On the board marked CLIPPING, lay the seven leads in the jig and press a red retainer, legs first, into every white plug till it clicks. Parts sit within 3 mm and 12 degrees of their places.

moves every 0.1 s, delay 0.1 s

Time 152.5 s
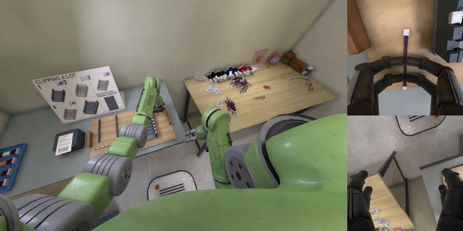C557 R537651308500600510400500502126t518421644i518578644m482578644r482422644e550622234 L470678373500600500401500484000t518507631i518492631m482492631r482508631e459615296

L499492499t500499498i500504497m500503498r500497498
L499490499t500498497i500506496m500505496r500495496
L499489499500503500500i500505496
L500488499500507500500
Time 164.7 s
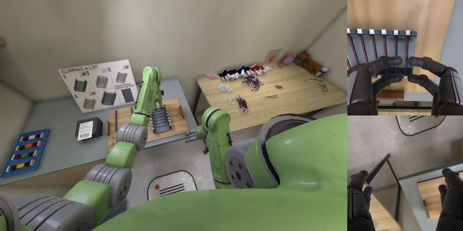C557 R537651308500600510400500502126t518421644i518578644m482578644r482422644e550622233 L472659367500600500472500596009t518513631i518488631m482488631r482513631e460610293

L473501473
L467501467499500502500
L463501463498500504500
L462503462497500507500
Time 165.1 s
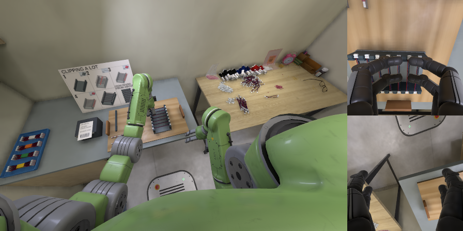C557 R537651308500600510400500502126t518421644i518578644m482578644r482422644e550622234 L460660355498600500472499596009t518513631i518488631m482488631r482513631e455616283

L463506462497500510500
L463508462496500512500
L463510463495500512500
L463510463496500512500
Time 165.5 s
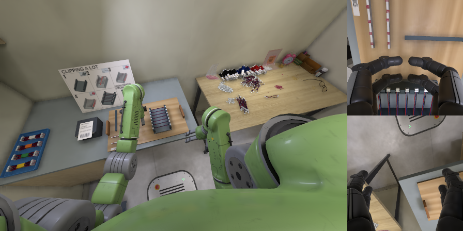C557 R537651309500600510400500502126t518421644i518578644m482578644r482422644e550622234 L444662339485599497472499596009t518513631i518488631m482488631r482513631e451620268

L463510463496500512500
L463510462496500512500
L464510463496500512500
L467510466496500512500
